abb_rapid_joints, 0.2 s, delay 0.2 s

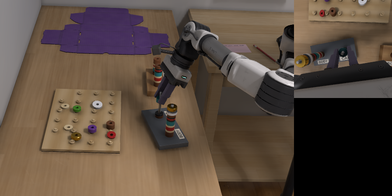R joints -77 103 79 138 98 86 -88, 639 71 88, 38 17 -91, 42 -91 1, 25. Torso joints 580. Base. Camera 570 1344 866, 7 -85 -52, -99 -12 6
MoveAbsJ [-77.0,102.9,79.5,137.5,98.3,85.9,-87.9], vmax, fine, tool0;
g_MoveTo 25.1;
Set_torso [580.2];
Set_base [0.0,0.0,0.0];

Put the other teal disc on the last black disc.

MoveAbsJ [-76.3,100.5,86.2,139.0,105.1,83.7,-90.2], vmax, fine, tool0;
g_MoveTo 39.2;
